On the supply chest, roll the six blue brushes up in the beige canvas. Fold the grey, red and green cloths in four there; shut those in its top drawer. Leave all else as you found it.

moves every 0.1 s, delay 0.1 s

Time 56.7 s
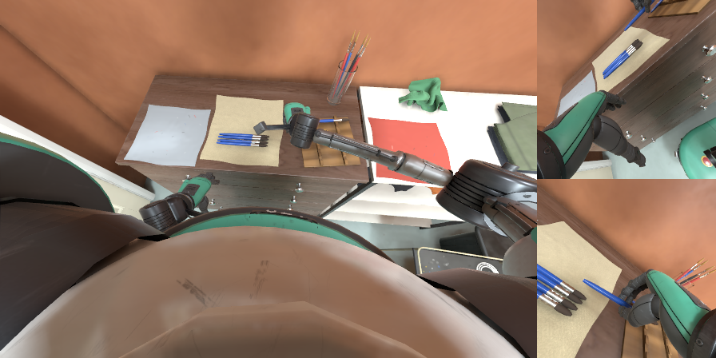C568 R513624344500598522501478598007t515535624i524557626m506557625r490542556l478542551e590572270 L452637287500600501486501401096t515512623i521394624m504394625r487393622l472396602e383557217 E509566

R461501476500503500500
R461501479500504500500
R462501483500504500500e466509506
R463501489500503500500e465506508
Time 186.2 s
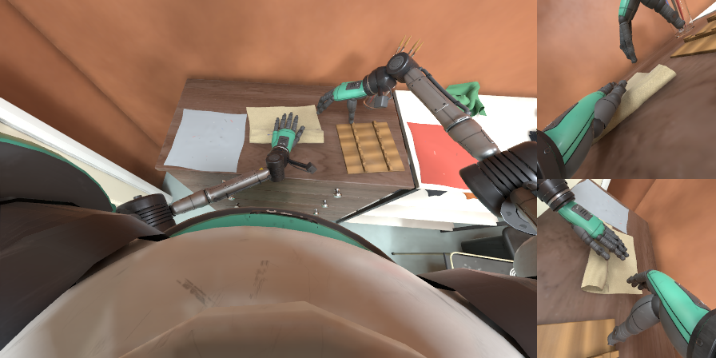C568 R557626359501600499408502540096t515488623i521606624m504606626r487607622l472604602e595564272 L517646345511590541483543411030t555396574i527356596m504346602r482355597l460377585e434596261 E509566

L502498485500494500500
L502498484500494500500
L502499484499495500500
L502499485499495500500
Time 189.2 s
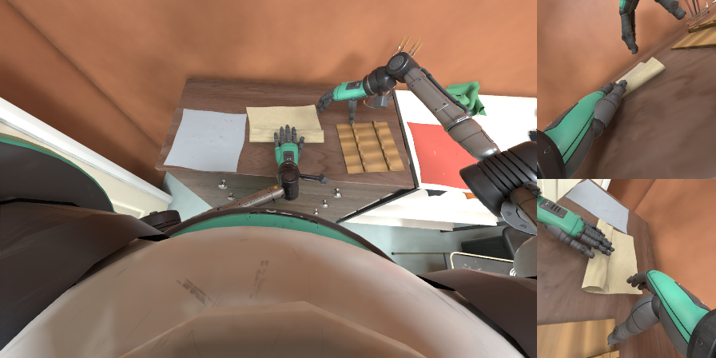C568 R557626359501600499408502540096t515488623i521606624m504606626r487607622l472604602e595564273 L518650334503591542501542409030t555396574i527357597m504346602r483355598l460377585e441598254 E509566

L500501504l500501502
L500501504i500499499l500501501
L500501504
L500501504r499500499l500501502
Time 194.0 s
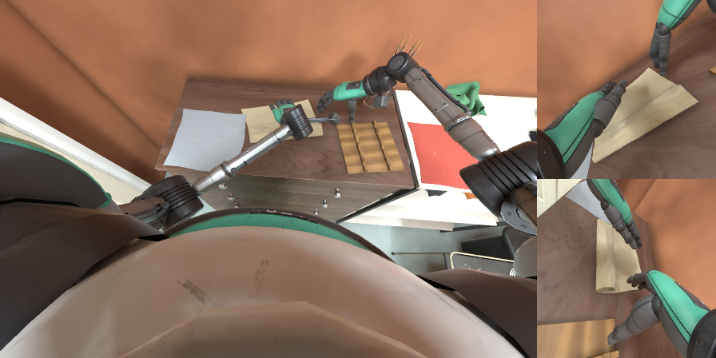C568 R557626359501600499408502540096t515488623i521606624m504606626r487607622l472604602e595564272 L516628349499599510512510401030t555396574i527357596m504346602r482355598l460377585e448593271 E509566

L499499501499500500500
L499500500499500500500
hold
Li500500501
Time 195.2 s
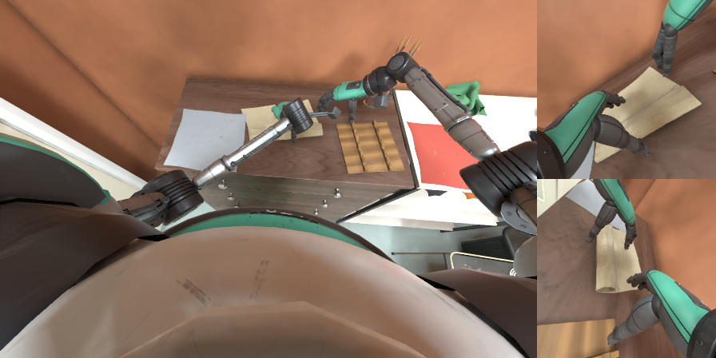C568 R557626359501600499408502540096t515488623i521606624m504606626r487607622l472604602e595564272 L515627350499600508514508401096t521506625i521392623m504390625r487387619l470392600e448592273 E509566

Lt497498500i500504501m500504500r501507502l501504503
L500501501t498490501i500508502m500509501r500510501l501505503
L500504503499500500500t498492501i500508501m500512500r500513500l500504502
L500506505498500500500t499495500i500507500m500505500r500510500
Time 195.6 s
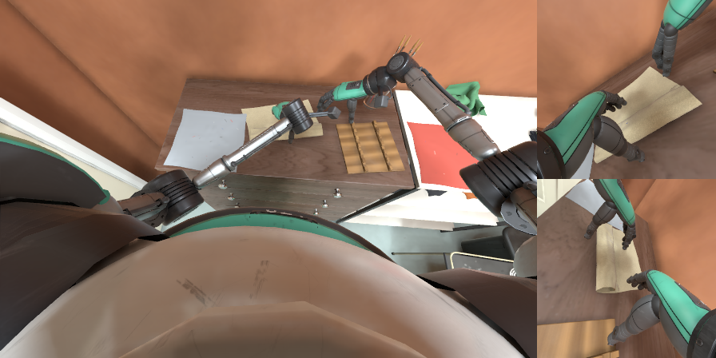C568 R557626359501600499408502540096t515488623i521606624m504606626r487607622l472604602e595564272 L515628350499600507514508401090t515504625i521399625m504399625r487398622l472399604e448592273 E509566

L499506506498500500500t500497500i500504500m500505500l500503501
L499507505498500499500t500499500i499500500m500501500l500503501
L500507503498500499500t500494501i500502501m500503500
L500508501t500500499i500501500m499500500l500501501
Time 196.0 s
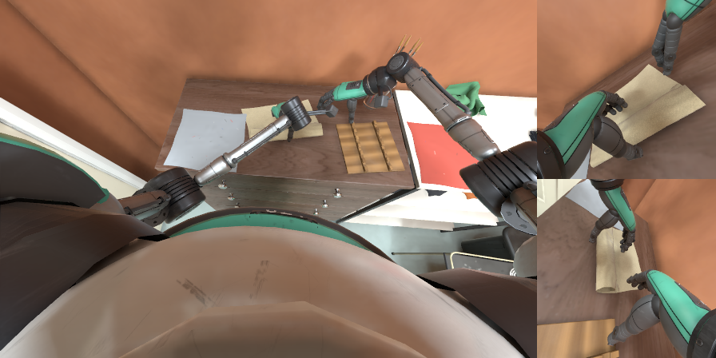C568 R557626359501600499408502540096t515488623i521606624m504606626r487607622l472604602e595564272 L515631352500600504514504401081t515501625i521404625m504405625r488406622l472404606e449591274 E509566

L500508500t500496500i500503500m500501500
L500508499499500500500t500493500i500504500m500502500
L500508500t500501500i500499500m500501500
L500506500i500499500
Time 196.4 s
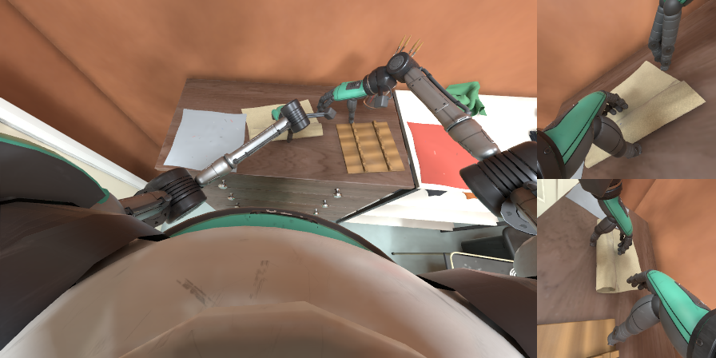C568 R557626359501600499408502540096t515488623i521606624m504606626r487607622l472604602e595564272 L515635352500600502514502401072t515494625i521408626m504407625r488406622l472405607e450591274 E509566

L500505500
hold
Lt500501500
hold
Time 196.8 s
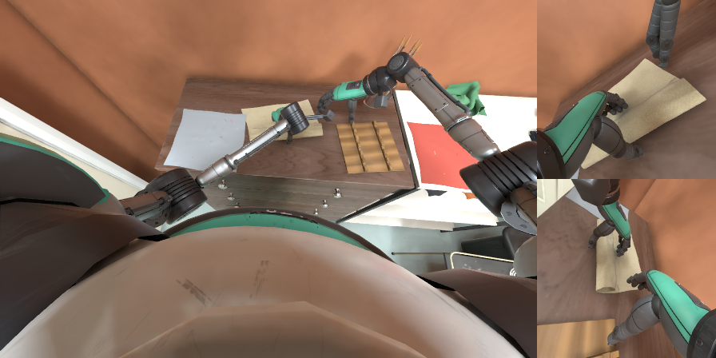C568 R557626359501600499408502540096t515488623i521606624m504606626r487607622l472604602e595564272 L515636352500600502514503401078t515499624i521406626m504407625r488406622l472405607e450591274 E509566

hold
L499500500t500495500i500504500m500505500r500505500l500504502
L499501500t500489500i500509500m500511500r500511500l501510502
Lt500489500i500510500m500512500r500512500l501511502
L500500500499500500500t500489500i500510500m500512500r500512500l500511500
Lt500490500i500511500m500512500r500512500l500512500
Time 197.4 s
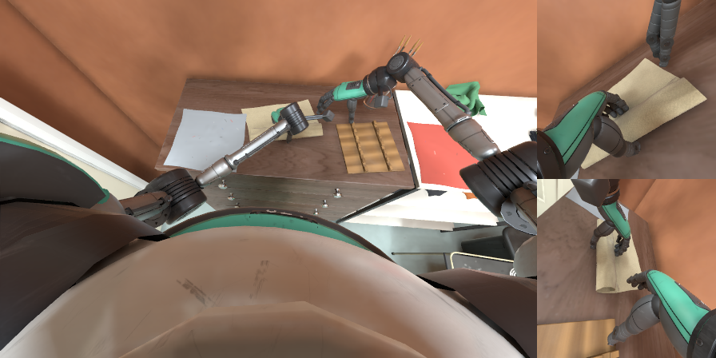C568 R557626359501600499408502540096t515488623i521606624m504606626r487607622l472604602e595564272 L515637352500600502514502401060t515491625i521415626m504416625r488416622l473415609e450591274 E509566

L500499500499500500500t500490500i500511500m500512500r500512500l500511500
L500499500498500499500t500490500i500512500m500512500r500511500l500510500
L500499500496500499500t500503500i500507500m500500499r500505500l500505500
L500499501495500499500i500507500r500504500l500503500
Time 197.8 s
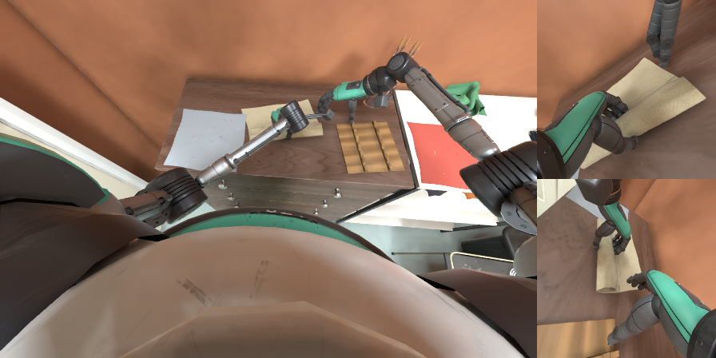C568 R557626359501600499408502540096t515488623i521606624m504606626r487607622l472604602e595564272 L515636352500600500514500401037t515481625i521428626m504431626r488430622l473429609e450591274 E509566

L500499501495500499500t500495499i500503499m500503499r500505500l500505500
L500498501495500500500t501487498i500504498m500507499r500505500
L500498501494500500500t501484497i500505498m500508499
L500498501493500499500t501489498i500504499m500504500
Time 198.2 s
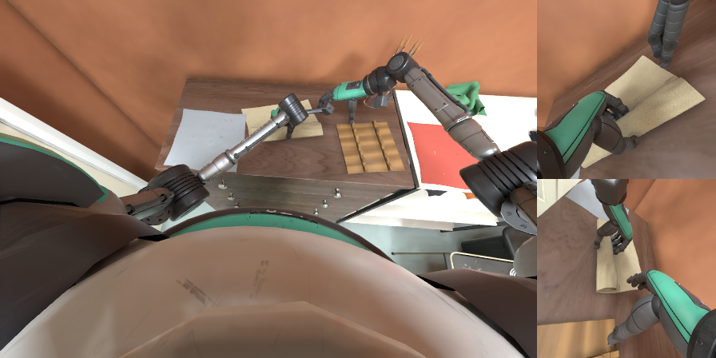C568 R557626359501600499408502540096t515488623i521606624m504606626r487607622l472604602e595564272 L515636352501600493514493401032t515480624i521433625m504432625r488436622l472434609e451590276 E509566

L500499501493500499500t500494499i500502500m500502500l500501500
L499499501494500499500t500495500i500503500m500502500r500502500l500502500
L500499501494500499500t500494499i500504499
L500500500494500499500t500492499i500505499m500503500r500503500l500502500
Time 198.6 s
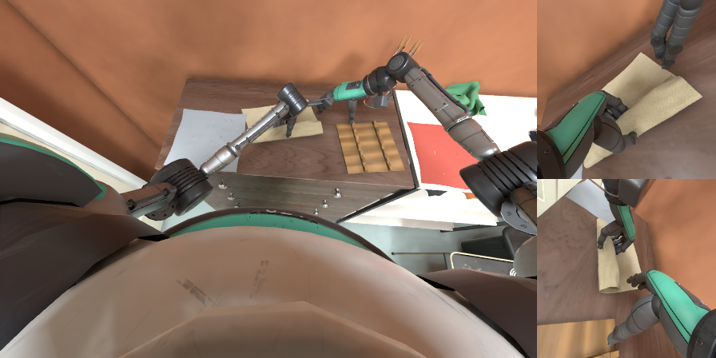C568 R557626359501600499408502540096t515488623i521606624m504606626r487607622l472604602e595564272 L515635353503598483513483402026t516475624i521434625m504435625r488438622l472436609e453588278 E509566

L500499500495500499500t500490498i500506499m500504499l500502500
L500499501495500500500
L500500501496500500500t500490498i500506499m500504499r500502500l500502500
L500500500497500500500r500502500
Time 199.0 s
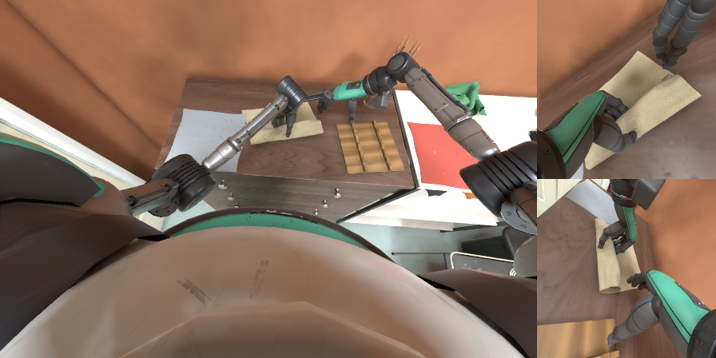C568 R557626359501600499408502540096t515488623i521606624m504606626r487607622l472604602e595564272 L515635353504597474513474404022t516474624i521435625m504437625r488440622l472438609e455587280 E509566

L500499500497500499500t500491498r500502500
L500499500t500493499r500502499l501502500
L499499500500500500500t500496499m500502500r500502499
L499500500t500499500i500502500r500502500l500502500
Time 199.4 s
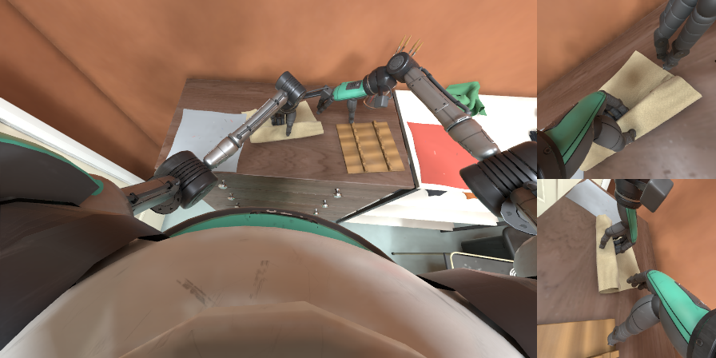C568 R557626359501600499408502540096t515488623i521606624m504606626r487607622l472604602e595564272 L515635353505595470513470405016t516470623i521438625m504440624r488442622l472440609e456586281 E509566

Lt499500500
Ll500501500
Lr500502500l500501500
Lt500500501
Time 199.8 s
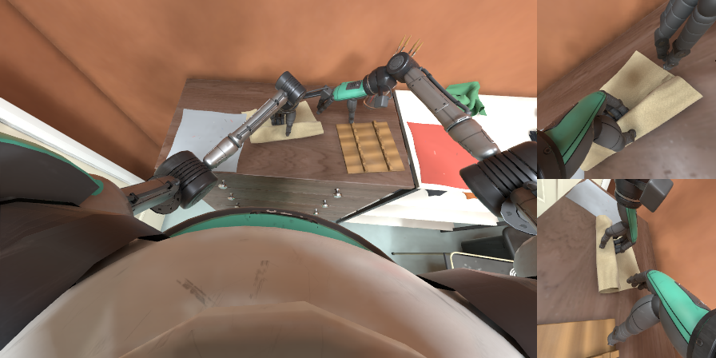C568 R557626359501600499408502540096t515488623i521606624m504606626r487607622l472604602e595564272 L515635353504596471513470405016t515470624i521439625m504440625r488444622l472442609e456586281 E509566

hold
Lm500501500l500501500
Lr500501500
Li500502500m500502500l500501500
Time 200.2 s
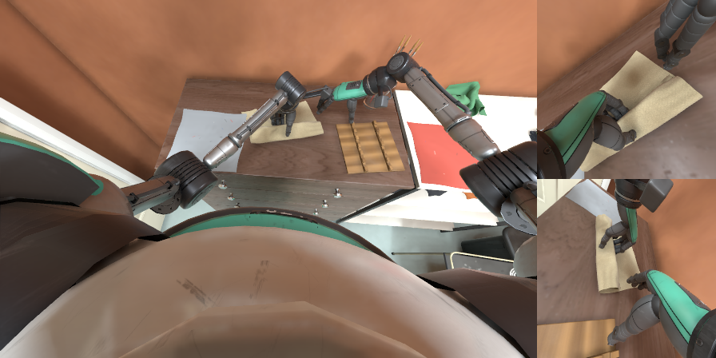C568 R557626359501600499408502540096t515488623i521606624m504606626r487607622l472604602e595564272 L515635353504596471513470405016t515471625i521439625m504440625r488445622l472443609e456586281 E509566

Ll500501500
Li500501500
L500500500501500500500t500502500i500496501m500495501r500494500l499494501
L500500501502500500500t500508500i500489501m500487501r500488500l499488501
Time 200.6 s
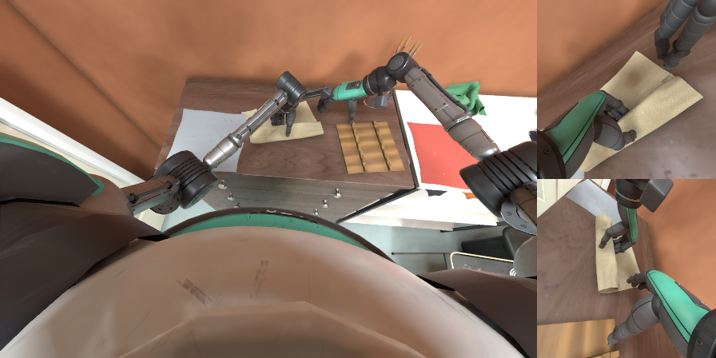C568 R557626359501600499408502540096t515488623i521606624m504606626r487607622l472604602e595564272 L515635353504596471513470405016t515472625i521440625m504442625r488446622l472444609e456586281 E509566

L500500502503500501500t500511500i500485500m500485500r500479500l500479500
L500499503504500501500m500488499l501484499
L500499503505500501500i500492500m500493500
L499499503505500500500l501496499
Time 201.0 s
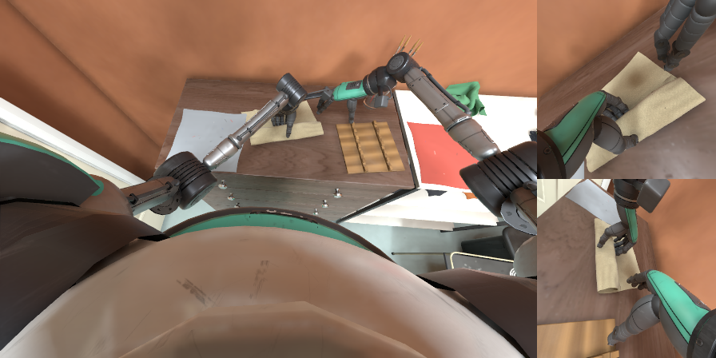C568 R557626359501600499408502540096t515488623i521606624m504606626r487607622l472604602e595564272 L515635354503597475513475404040t515481625i521426626m504427625r487426622l472425610e456586281 E509566

L500499504505500500500
L500499504505500501500i500500499l500499500
L499499503506500501500
L499497503506500501500i500501500
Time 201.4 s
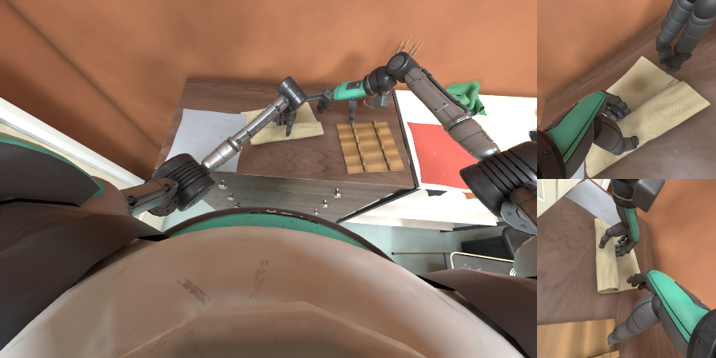C568 R557626359501600499408502540096t515488623i521606624m504606626r487607622l472604602e595564272 L514635356502598482514482403045t515483625i521423626m504423626r487424622l473421609e455587280 E509566

L499494504505500501500
L499490504505500500500
L500487503505500500500
L500487503505500501500e495499503
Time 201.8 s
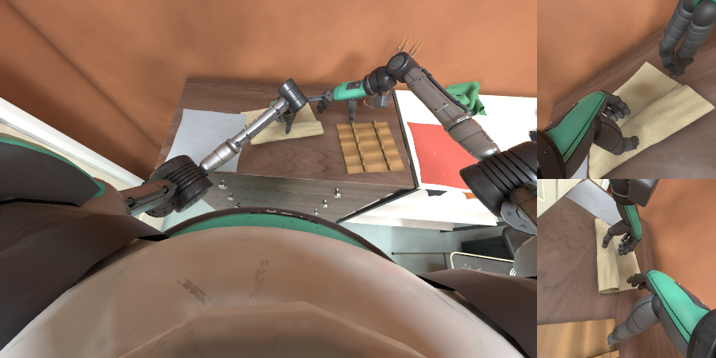C568 R557626359501600499408502540096t515488623i521606624m504606626r487607622l472604602e595564272 L514632358501600491514491401044t515483625i521424626m504423626r487424622l472421609e453588279 E509566

L498489504
L497492504
L496494504501499500500
L495494505
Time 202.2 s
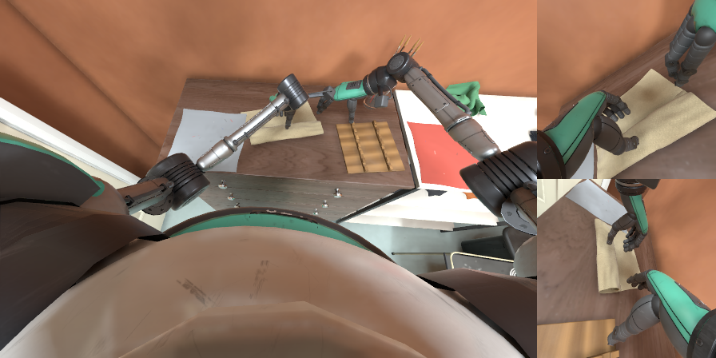C568 R557626359501600499408502540096t515488623i521606624m504606626r487607622l472604602e595564272 L513628359500600495514495401044t515483625i521424626m504423626r487424622l472421609e452587281 E509566

L493494505
L492494505e491496506
L491495505501499500500e488495508
L490496506e489496506
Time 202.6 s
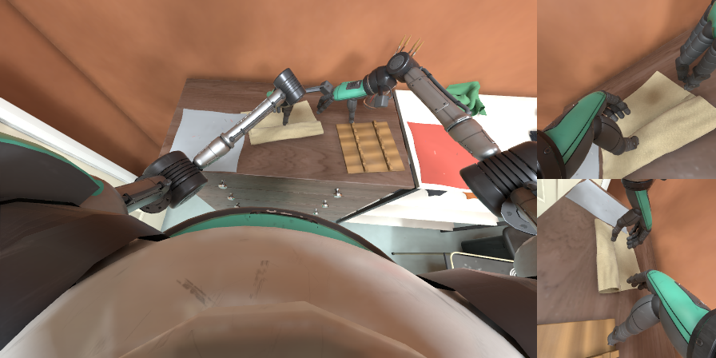C568 R557626359501600499408502540096t515488623i521606624m504606626r487607622l472604602e595564272 L511625361500600496515496401044t515483625i521424626m504423626r487424622l472421609e449586282 E509566

L489496505e491498503
L487495506501499500500e491499502
L486496506
L485497506
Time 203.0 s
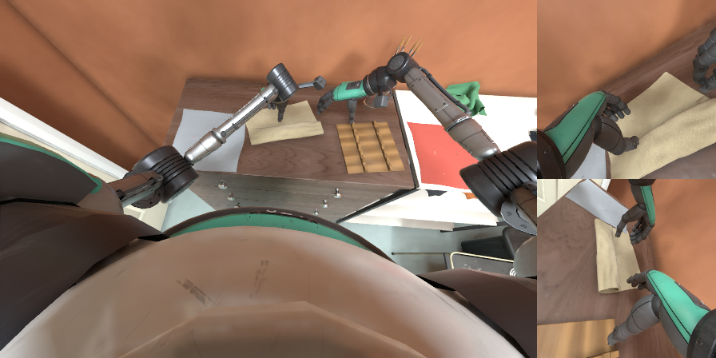C568 R557626359501600499408502540096t515488623i521606624m504606626r487607622l472604602e595564272 L506623364501600498516498401044t515483625i521424626m504423626r487424622l472421609e445585284 E509566

L484497506e487497504
L483497507501499500500e485496504
L483498507
L484499506
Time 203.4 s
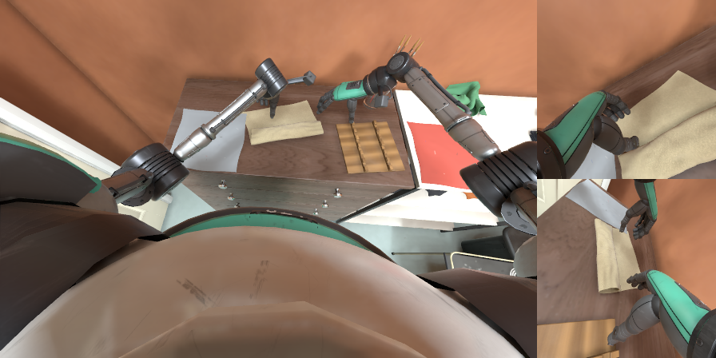C568 R557626359501600499408502540096t515488623i521606624m504606626r487607622l472604602e595564272 L499622367500600499517499401044t515483625i521424626m504423626r487423622l472421609e440584285 E509566

L484499505
L485498505501499500500
L486499504
L488500504
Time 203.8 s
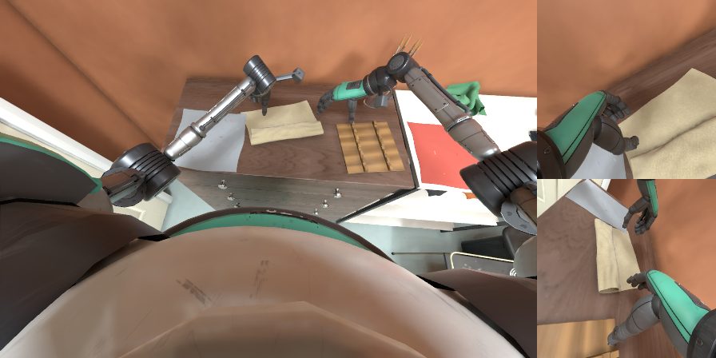C568 R557626359501600499408502540096t515488623i521606624m504606626r487607622l472604602e595564272 L492622369500600499518499402044t515483625i521424626m504423626r487424622l472421609e435584285 E509566

L490500503
L492500503
hold
hold
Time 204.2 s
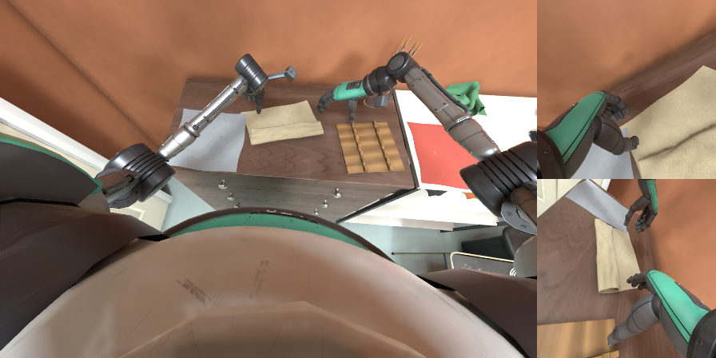C568 R557626359501600499408502540096t515488623i521606624m504606626r487607622l472604602e595564272 L487622371500600500518500402044t515483625i521424626m504423626r487423622l472421609e433584284 E509566

hold
hold
R499499502500503500500t500503501i500497501m500497500r500497500l500498501 L497499500t500498500i500501500m500501500r500502500l500502500
R497498503500505500500t500508501i500491501m500491499r500491500l500494504 L494499501t500493499i500503500m500502500
R495497504500506500500t500511501i500489501m500489500r500488500l500492504 L492499502t500498500i500502500
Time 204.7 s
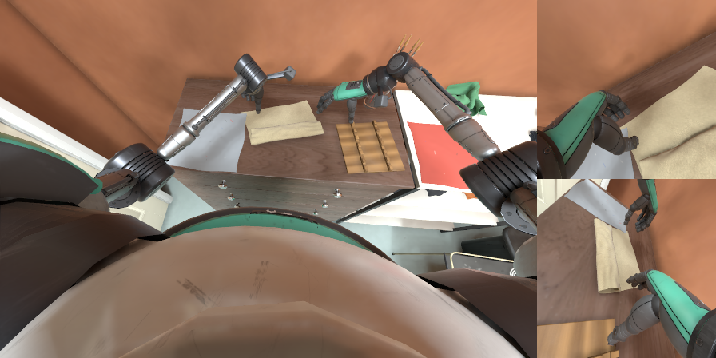C568 R557626359501600499409502542096t515489623i521605624m504605626r487606622l472604602e595564272 L487621371500600500518500402044t515483625i521424626m504424626r487424622l472421609e432584284 E509566

R494497506501507500500t500512500i500488500m500489500r500488500 L491498503500501501500
R492497507501508500500t500511500i500489500m500488500r500488500l500495502 L490498503t500502500
R492498507500509500500t500512500i500489500m500488500r500488500l500493503 L490498503501501500500
R492498508500510500500t500513500i500489500m500488500r500488500l500488503 L490498503
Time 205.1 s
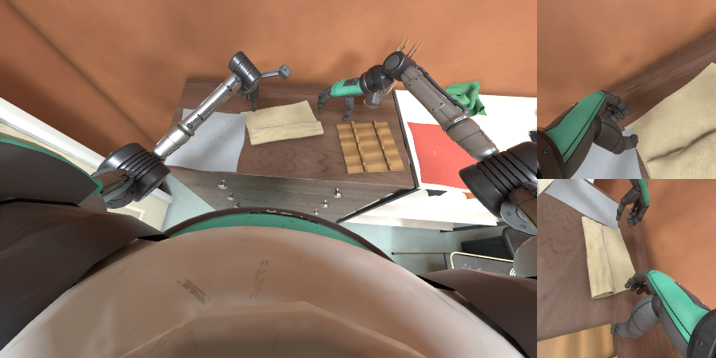C568 R554625362501600499414502551072t515503624i521589626m504591625r487590622l472596606e595564272 L483621372499600500517500401040t515480625i521426626m504425625r487425622l472423609e430583284 E509566

R492498509501510500500t500512500i500489500m500488500r500489500l500485502 L490498503500501500500
R491498508501510500500t500502500i500499500m500499500r500495500l500490500 L491499503
R491498508500510500500t501506499i500497499m500499499r500496500l500494500 L491499503500501500500
R491499508500509500500t500502500i500497500m500497500l500499500 L492499503500501500500
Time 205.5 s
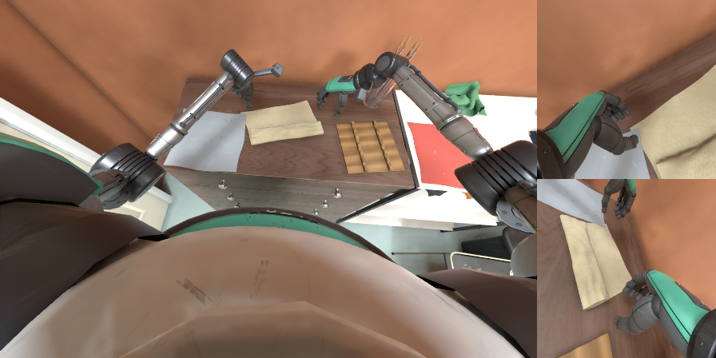C568 R551624365501600499423502564046t515516625i521577626m504578626r487577622l472580609e594565273 L479620374500600500516500401040t515481624i521426626m504425625r487425622l472423609e428583284 E509566

R492500508500509500500t500503500l500498500 L493499503500501500500
R492499509501510500500t500502500i500498500m500499500 L494499503500501500500
R491499509501510500500t500501500m500499500 L495499503500501500500
R491500509500510500500 L496499502
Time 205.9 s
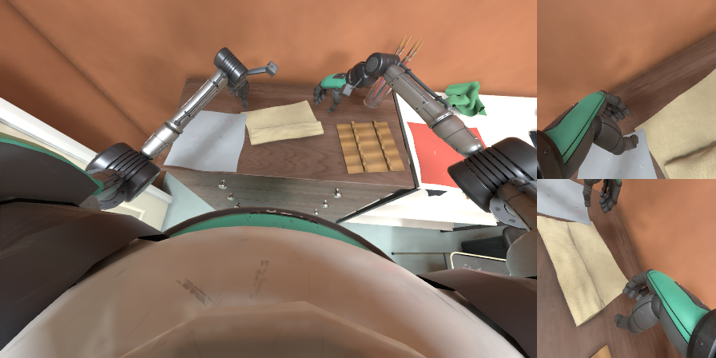C568 R547624369501600499433502574041t515519624i521575625m504575625r487575622l472577609e591565275 L476620375500600500514500401040t515481624i521426626m504425625r487425622l472423609e426582284 E509566

R491501509500510500500 L496500502500501500500
R491501509501509500500 L496500502
R491502509501509500500 L496500502
R491503510500510500500 L496499502
